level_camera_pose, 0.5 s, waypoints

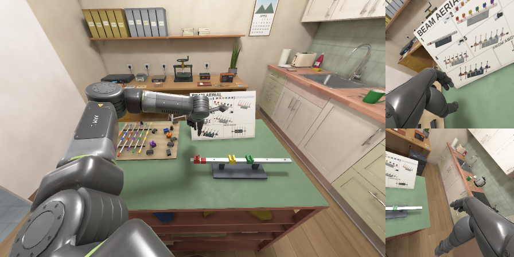R 373 35 176, 0 100 0, 62 0 79, 96, tips 15 -12 123, 21 106 124, 4 106 125, -13 107 122, -28 104 102. L 20 427 537, 1 100 -1, 19 -1 -98, 36, tips 15 -21 124, 24 -72 125, 6 -72 125, -10 -40 66, -22 -39 60. Base. Head 38 36. Camera 555, -1 61 79, 100 2 0
R593509294500600500562500579096t500500500i500500500m500500500r500500500l500500500 L505607384501600499519499402036t500500500i500500500m500500500r500500500l500500500 B500500500 E500500

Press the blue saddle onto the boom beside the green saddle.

L462611412501600500537500407036
